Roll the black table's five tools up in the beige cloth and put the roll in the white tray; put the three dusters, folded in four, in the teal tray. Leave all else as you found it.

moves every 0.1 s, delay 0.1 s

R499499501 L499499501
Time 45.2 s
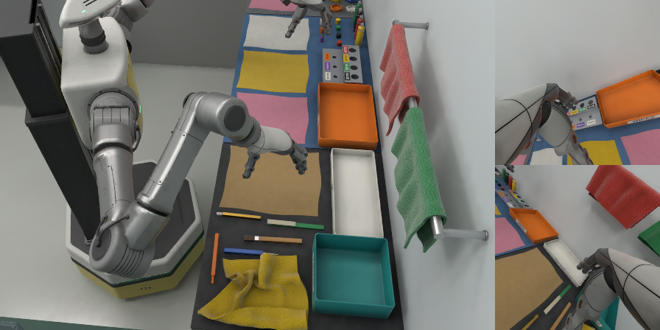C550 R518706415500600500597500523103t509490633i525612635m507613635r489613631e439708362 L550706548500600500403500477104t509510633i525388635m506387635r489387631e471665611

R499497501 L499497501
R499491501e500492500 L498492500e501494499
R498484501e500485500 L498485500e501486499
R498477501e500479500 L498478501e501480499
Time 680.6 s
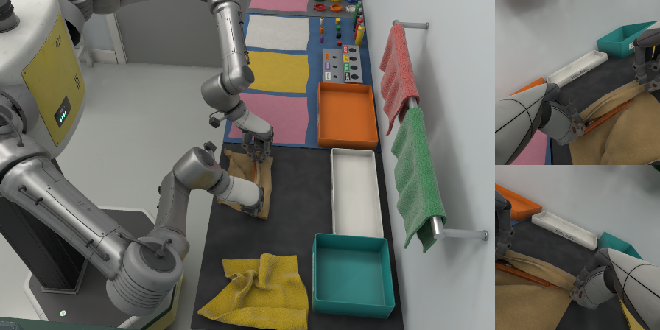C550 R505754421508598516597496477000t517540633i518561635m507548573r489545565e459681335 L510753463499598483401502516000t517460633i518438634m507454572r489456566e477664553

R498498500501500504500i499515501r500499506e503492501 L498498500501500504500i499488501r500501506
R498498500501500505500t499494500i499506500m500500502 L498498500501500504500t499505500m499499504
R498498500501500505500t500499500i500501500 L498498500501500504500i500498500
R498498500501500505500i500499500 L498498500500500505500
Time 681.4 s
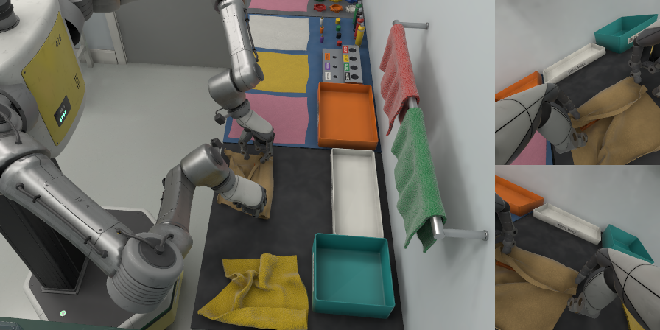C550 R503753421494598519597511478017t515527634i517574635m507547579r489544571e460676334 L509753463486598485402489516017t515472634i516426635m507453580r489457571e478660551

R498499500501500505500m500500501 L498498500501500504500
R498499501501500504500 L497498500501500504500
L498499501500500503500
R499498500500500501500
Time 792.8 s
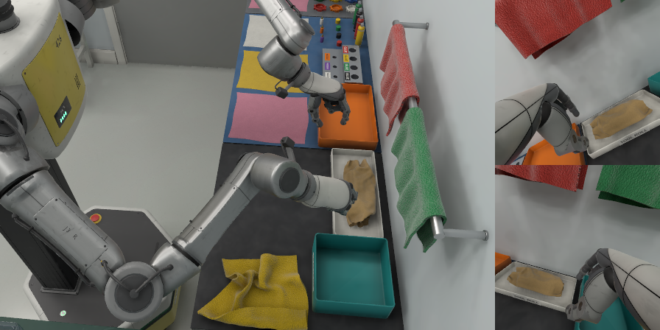C550 R550716401515590542598493480035t513516634i516587636m507547580r489543571e447701334 L556711461525596489403526505027t514479634i516419636m507453580r489457571e482633540

R486469491514497499500 L490456490502500493500
R488470491515497500500 L493454490502500493500
R489470491515497499500 L494454490502500493500
R489470491514498499500e489494486 L494455489502500492500
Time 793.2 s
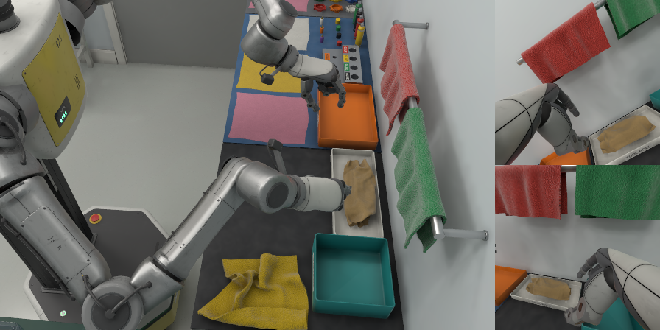C550 R545703398514578560598495483042t512510634i516591636m507547580r489543571e441700328 L553692456535593492407536506027t514479634i516419636m507453580r489457571e480623539

R489470491514498499500 L494455489501500492500
R489470492515498499500 L494455490501500492500
R489471492515498499500 L494455490502500492500
R489471493514497499500 L494455490502500492500
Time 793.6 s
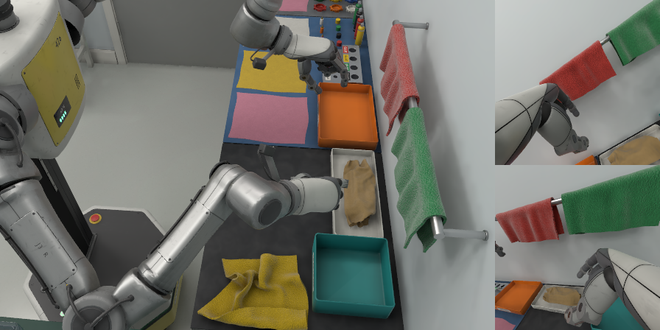C550 R541690394514564576599497485042t512510634i516591636m507547580r489543571e436699322 L551673452546589493412546506027t514479634i516419636m507453580r489457571e478614537

R489472493514497499500 L496457490501500493500
R490474493514498499500t500498500i500502500 L499460491501500493500
R491476495513498499500 L506465491501500494500
R493479496511498500500i500502500 L513470492500500495500
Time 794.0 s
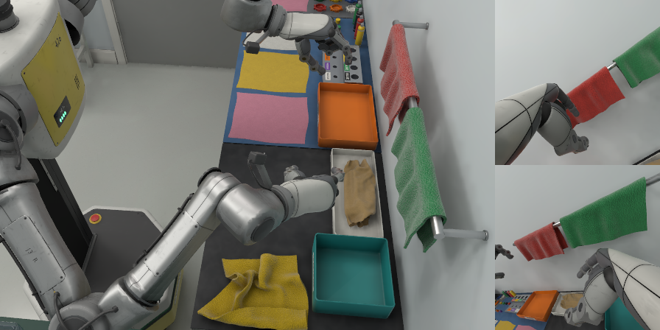C550 R536678391512547587599498487044t512509634i516592636m507547580r489543571e433699320 L551655447555583495417555508027t514479634i516419636m507453580r489457571e476607533

R494482497511498500500 L518475492499500496500
R495483498511499499500 L520477493499500496500
R495483498511499499500 L521478493500500496500
R494484498510498500500 L521477493500500495500
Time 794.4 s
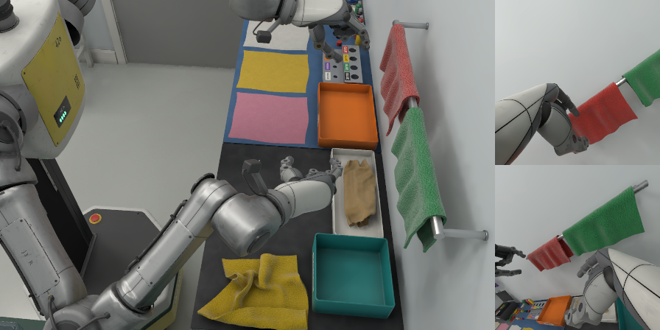C550 R534670390511532594599499489045t512508634i516593636m507547580r489543571e431701320 L560645443559580495420559507027t514479634i516419636m507453580r489457571e477605528

R494485499510498500500 L519478493499500496500
R495486499509499499500 L516481495499500496500
R497490500506500499500 L511487497
R498493501503500500500 L506493499
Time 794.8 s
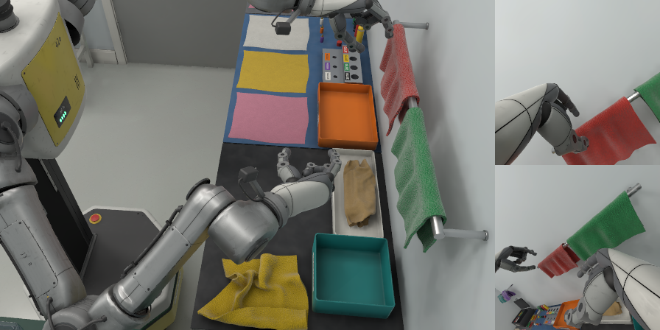C550 R532664389509519598600500491045t512508634i516593636m507547580r489543571e430703320 L568637440563577495423563507027t514479634i516419636m507453580r489457571e477605524

hold
L499498501
hold
hold
hold
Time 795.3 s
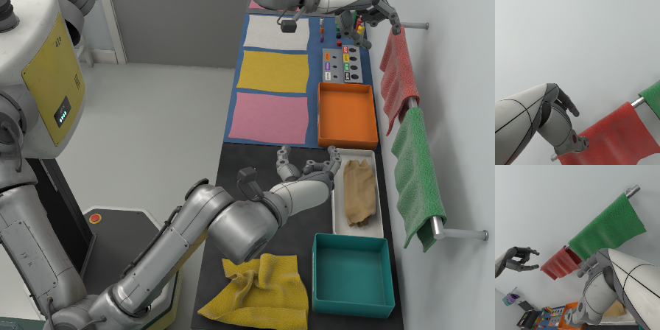C550 R532663389509517598600500491045t512508634i516593636m507547580r489543571e430703320 L569635440564577495423564507027t514479634i516419636m507453580r489457571e478605523

hold
L499500503
R498499503
hold
L499499502
hold
